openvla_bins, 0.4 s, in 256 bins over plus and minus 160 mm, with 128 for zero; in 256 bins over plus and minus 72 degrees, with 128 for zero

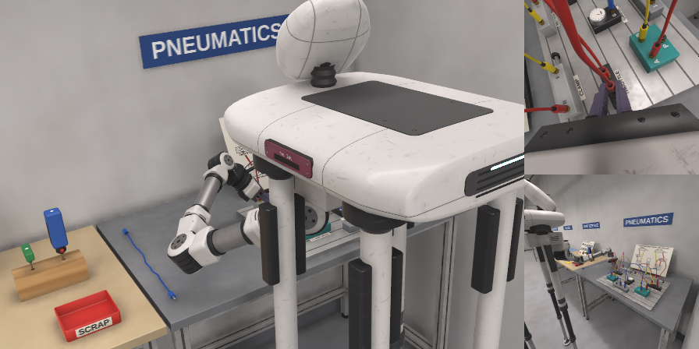R 32 91 1837, 71 55 45, 28 36 -89, 14. Base. Camera 892, -6 -92 -39

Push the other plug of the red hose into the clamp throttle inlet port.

126 130 129 128 128 128 1 128 128 128
